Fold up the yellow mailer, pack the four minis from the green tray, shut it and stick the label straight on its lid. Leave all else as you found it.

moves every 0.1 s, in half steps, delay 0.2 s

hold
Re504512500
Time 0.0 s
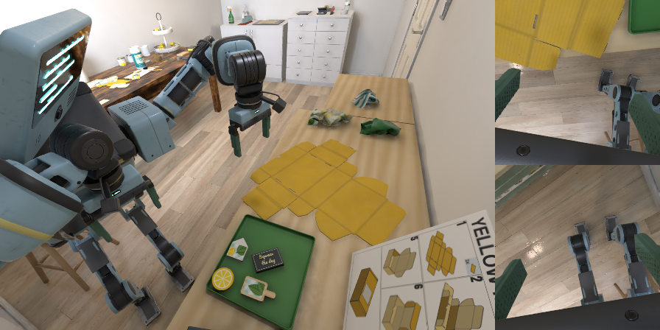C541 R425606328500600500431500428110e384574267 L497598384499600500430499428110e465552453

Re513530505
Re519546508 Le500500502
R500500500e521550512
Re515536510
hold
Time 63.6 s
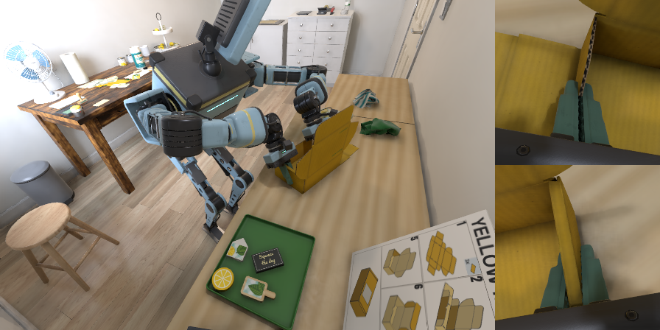C541 R529644390536583457423500436009e456574366 L568642422538580454423500437002e575602520

hold
hold
hold
hold
hold
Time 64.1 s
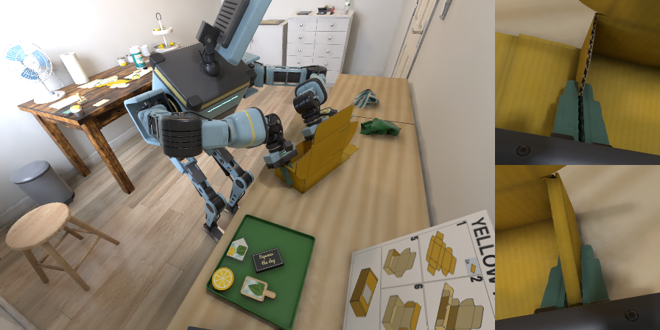C541 R529645390536583458423501437009e456574366 L568642422538580454423500437002e575603520

R506540501
R506546501
hold
hold
hold
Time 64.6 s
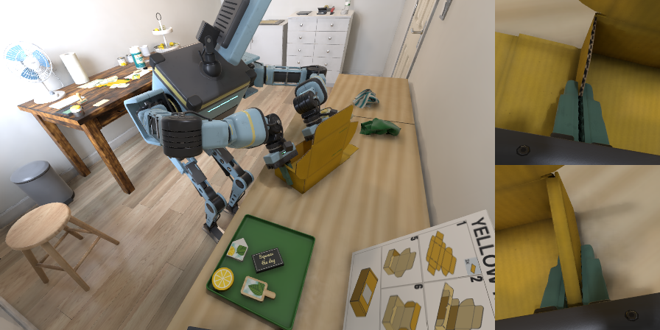C541 R529645390535584458423500437009e456574366 L568642422538580454423500437002e575603520

hold
hold
hold
hold
hold
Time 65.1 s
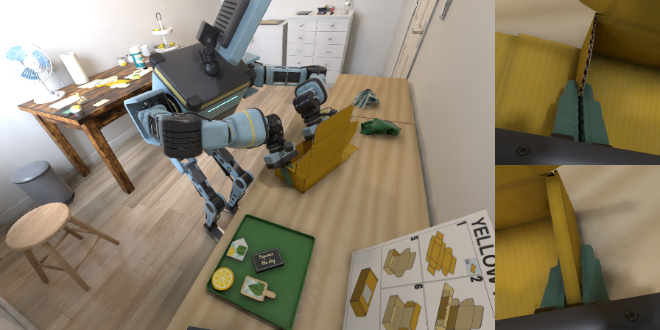C541 R529645390535584458423501437009e456574366 L568642422538580454423500437002e575603520

hold
hold
hold
hold
hold
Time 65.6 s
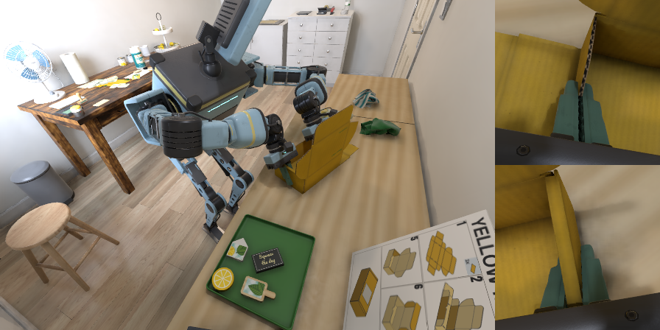C541 R529645390535584458423501437009e456574366 L568642422538580454423500437002e575603520

hold
hold
hold
hold
hold
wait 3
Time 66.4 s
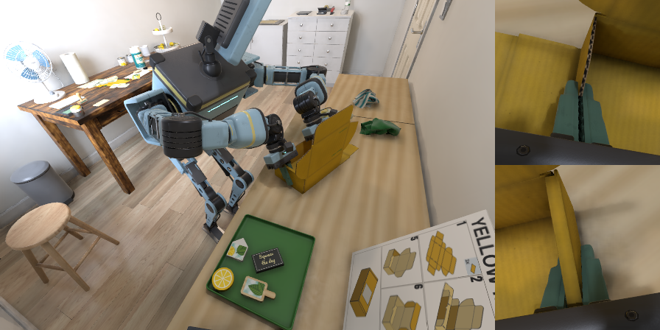C541 R529645390535584458423501437009e456574366 L568642422538580454423500437002e575603520

hold
hold
hold
hold
hold
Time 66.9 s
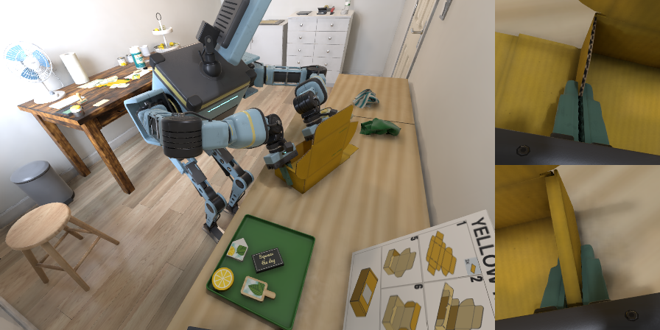C541 R529645390535584459423501437009e456574366 L568642422538580454423500437002e575603520

hold
hold
hold
hold
hold
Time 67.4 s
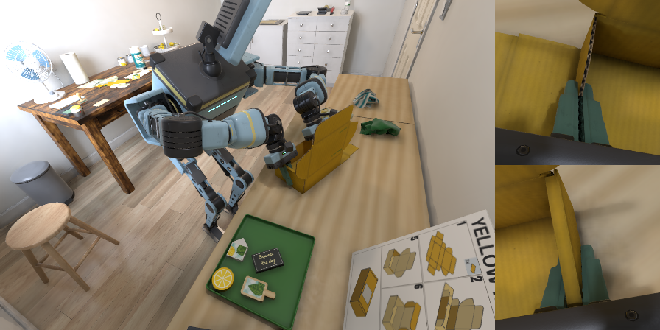C541 R529645390535584459423501437009e456574366 L568642422538580454423500437002e575603520

R506534499492498495490 L498512500504502502514
R506524499 L498512500504502502510
R506516499
R506510499 L500500500504500502500
R506508497 L493472509509500507500
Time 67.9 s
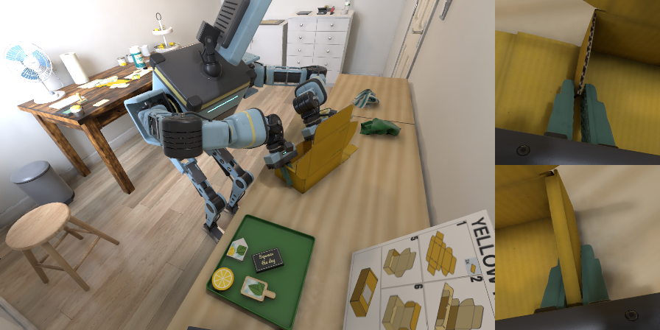C541 R529645390535584459423500436009e455574366 L568643422537581454422500437012e575603520

L483442524517498514500
L473426545528496523500e501442494
L461428564535498530500
L449448581537500532500
L442476592535500530500
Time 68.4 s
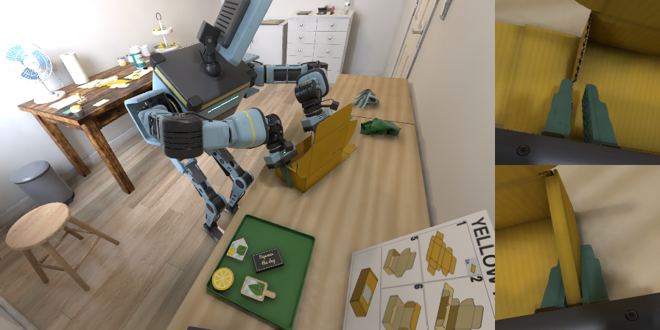C541 R530645391536583458424500435009e456574366 L563631430527591468423500436012e575592519

L444512586526500521500
L452544571517498514500e502516534
L472580539506498505500e501530528
L497598510496500498500
L532580499495500493500
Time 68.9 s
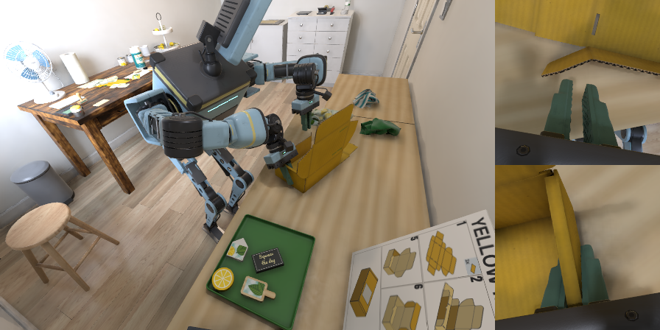C541 R530645391536583458424500435009e456574366 L549632450509599489424500436012e576594526

L561546499494500495500
L572514482
L571496461500500500500
L550484443506500505500
L525474432509500507500e499480421
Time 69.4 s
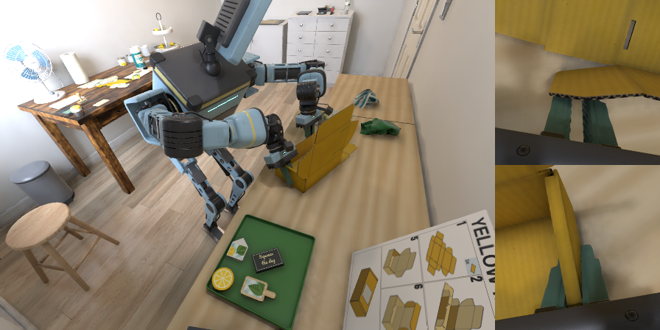C541 R530645391536583458424500435009e456574366 L561645448512598485424500436012e575600529

R504510498 L496468427509500507500e494474409
L471470430507500507500
L457482447
L453496467502500500500
L456502483
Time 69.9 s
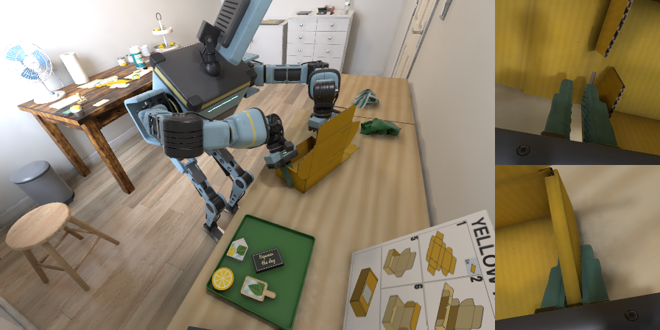C541 R530645390536583458423500436009e456574366 L562638431506600492423500436012e574595509

L458504493
L461504504
L465504510
L479502508
hold
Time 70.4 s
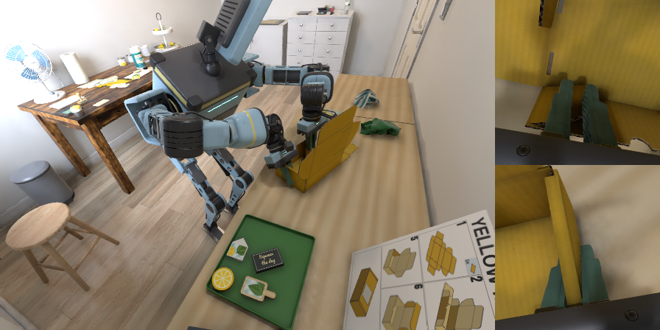C541 R530645390536583458423500436009e456574366 L551638429506600493423501436012e573596505

L496502500
hold
L498498498500500502489
L507478489
L524452484e497470490
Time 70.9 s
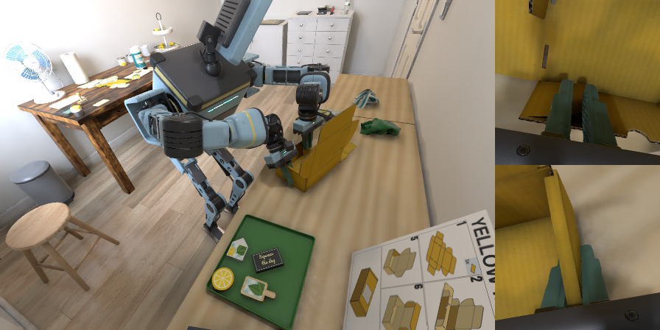C541 R530645391537583459425501434009e455574366 L549638429507600493424500436003e573596505

L541434492504502502500e498460498
L555432508506500505500e499462506
L573452528505500507500
L588480546506500505500
L595500555506500505500
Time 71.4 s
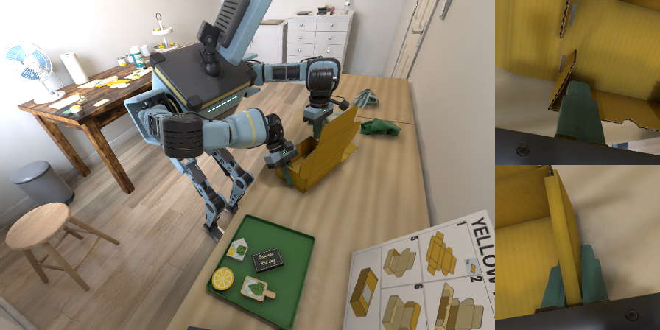C541 R530645391536583458423501436009e456574366 L561623430504600495423500436000e573588506

L595508555
L592518556504500502500
L590526556e507508545
L585542552504500498500e504512541
L573560546e502520538
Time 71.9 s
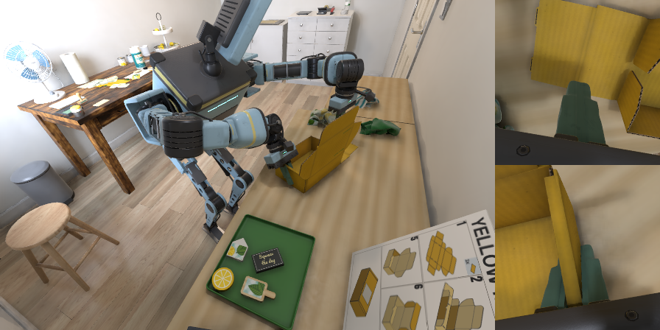C541 R530645391536584458424501436009e456574366 L586626445500600499423500436000e575590520

L551578532502500498500
L528590519
L511572505
L504550500
L502534500
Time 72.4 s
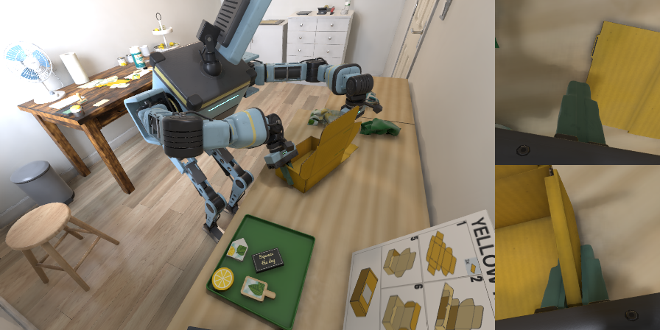C541 R530645391536584458423501436009e456574366 L597645452501600501423501436000e575598526

L500524500
L500514498
hold
hold
L496510496
L491508491
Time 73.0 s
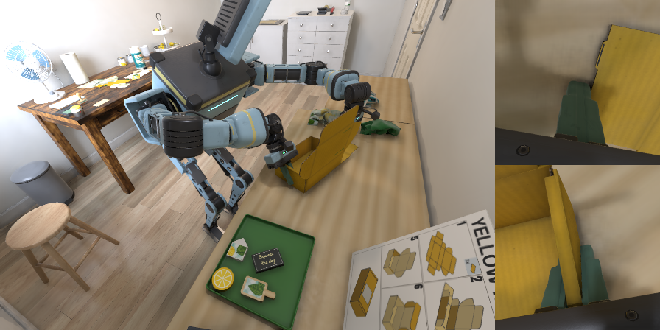C541 R530645391536583458423501436009e456574366 L597649452502600501423502436000e575600526

L487506487
L484504484
hold
hold
L491492491
